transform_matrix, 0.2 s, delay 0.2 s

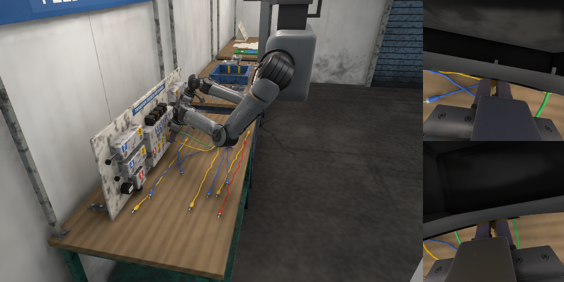R 567 -246 179, 38 0 -93, 0 -100 0, 14. L 567 -24 109, 37 0 -93, 0 -100 0, 14. Base. Camera 36 1250 871, 20 -85 -49, -97 -22 -2
right matrix: 0.927 -0.005 0.376 0.567 -0.003 -1.000 -0.004 -0.246 0.376 0.002 -0.927 0.179; gripper: 0.014
left matrix: 0.927 0.005 0.374 0.567 0.005 -1.000 0.000 -0.024 0.374 0.002 -0.927 0.109; gripper: 0.014
base: 0.000 0.000 0.000

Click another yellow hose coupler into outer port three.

right matrix: 0.921 0.000 0.389 0.579 -0.001 -1.000 0.001 -0.246 0.389 -0.001 -0.921 0.182; gripper: 0.000
left matrix: 0.924 0.009 0.382 0.580 0.012 -1.000 -0.006 -0.022 0.381 0.010 -0.924 0.114; gripper: 0.000
